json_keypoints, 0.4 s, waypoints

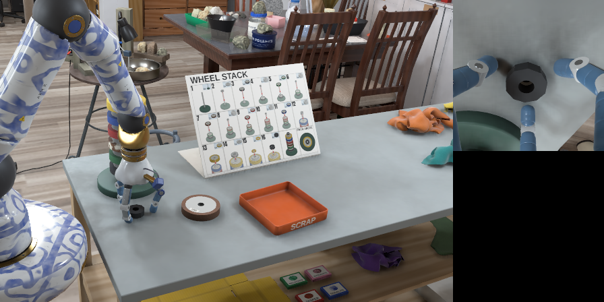R 313 223 19, 0 0 -100, -96 -27 0, 67, tips 0 -44 147, 33 19 146, -38 21 147. Base. Camera 477 -881 732, 4 90 -44, 100 -2 6
{"arm": {"points": [313.2, 222.7, 138.8, 354.8, 234.4, 18.6, 270.5, 211.2, 19.0], "thumb": [0.0, -44.0, 146.6], "index": [32.7, 19.0, 146.3], "middle": [-37.8, 21.0, 146.5]}, "base": [0.0, 0.0, 0.000]}

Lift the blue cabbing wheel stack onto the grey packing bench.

{"arm": {"points": [302.6, 233.3, 224.1, 357.8, 248.7, 103.9, 246.5, 218.2, 104.3], "thumb": [0.0, -58.7, 146.8], "index": [49.9, 28.6, 146.6], "middle": [-49.6, 28.6, 146.7]}, "base": [0.0, 0.1, 0.000]}
